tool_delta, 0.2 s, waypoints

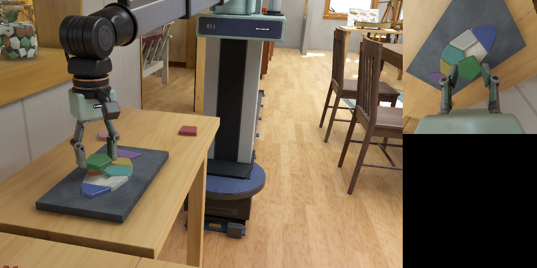R -194 298 628, 0 100 0, -80 0 -60, 50. Camera 357, 1 36 93, 100 -4 0

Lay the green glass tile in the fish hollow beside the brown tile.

R519514506500500484488
